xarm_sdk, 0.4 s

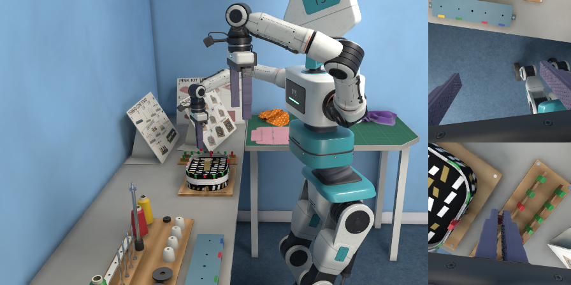R 463 -378 104, 0 0 -100, 16 -99 0, 7. L 430 330 462, 0 0 -100, 0 -100 0, 128. Base. Camera 705 1496 790, -15 -93 -34, -98 18 -4
right.set_servo_cartesian([463.4, -378.0, 104.3, 179.9, -0.1, 9.0])
right.set_gripper_position(46)
left.set_servo_cartesian([430.3, 329.7, 462.5, 180.0, 0.0, 0.1])
left.set_gripper_position(850)
base.move(0.0, 0.0, 0.0)

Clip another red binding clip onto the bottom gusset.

right.set_servo_cartesian([481.7, -340.6, 129.0, 180.3, 0.0, 26.6])
right.set_gripper_position(0)
left.set_servo_cartesian([430.4, 329.4, 462.9, 179.9, 0.0, 0.0])
base.move(-0.2, 0.0, 0.0)
